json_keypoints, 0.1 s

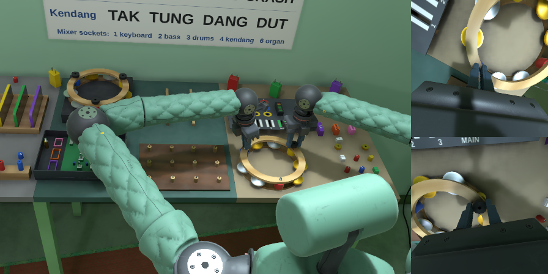R 780 -32 48, 0 0 -100, 35 -94 0, 30. L 737 139 49, 10 -18 -98, -87 -50 1, 6. Base. Camera -487 271 1166, 74 1 -67, 10 -99 10
{"right": {"points": [779.8, -32.0, 168.0, 771.0, -8.6, 48.1, 788.2, -55.1, 48.0]}, "left": {"points": [725.1, 160.5, 166.5, 725.7, 132.2, 49.2, 748.2, 145.1, 49.0]}, "base": [0.0, 0.0, 0.000]}

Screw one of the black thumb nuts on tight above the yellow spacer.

{"right": {"points": [779.8, -31.8, 167.3, 782.3, -8.7, 47.3, 776.9, -54.4, 47.2]}, "left": {"points": [725.1, 160.3, 165.7, 725.3, 131.8, 48.4, 748.9, 145.3, 48.3]}}
